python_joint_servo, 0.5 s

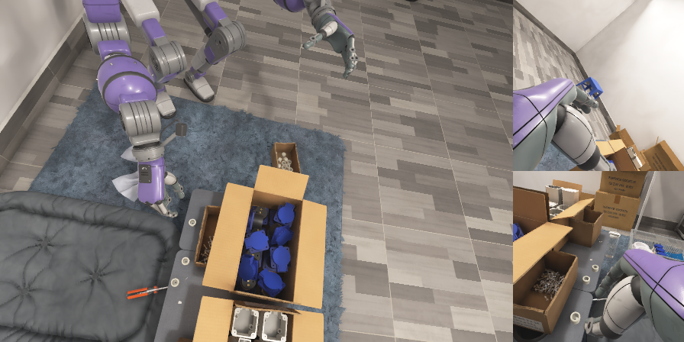R joints 39 5 12 106 -3 -54 50, 566 -307 339, 34 25 -91, 65 -76 3, 20, tips 14 22 125, 15 72 126, 6 43 75, -10 40 66. L joints 23 20 9 127 77 -28 37, 526 160 566, 43 -90 -7, -90 -43 2, 96, tips 15 12 123, 21 -106 124, 4 -106 125, -13 -107 122. Torso joints 48. Camera 795 -353 970, -27 38 -89, 61 78 15
right.servo_j([0.678, 0.094, 0.217, 1.845, -0.046, -0.945, 0.868])
right.gripper.move(0.020)
right.move_thumb(0.014, 0.022, 0.125)
right.move_index(0.015, 0.072, 0.126)
right.move_middle(0.006, 0.043, 0.075)
right.move_ring(-0.010, 0.040, 0.066)
left.servo_j([0.397, 0.352, 0.163, 2.217, 1.337, -0.484, 0.644])
left.gripper.move(0.096)
left.move_thumb(0.015, 0.012, 0.123)
left.move_index(0.021, -0.106, 0.124)
left.move_middle(0.004, -0.106, 0.125)
left.move_ring(-0.013, -0.107, 0.122)
torso.move(0.048)

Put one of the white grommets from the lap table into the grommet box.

right.servo_j([0.677, 0.034, 0.264, 1.837, -0.045, -0.915, 0.795])
right.move_thumb(0.015, 0.022, 0.125)
right.move_index(0.014, 0.072, 0.125)
left.servo_j([0.401, 0.343, 0.206, 2.306, 1.237, -0.545, 0.784])
torso.move(0.010)
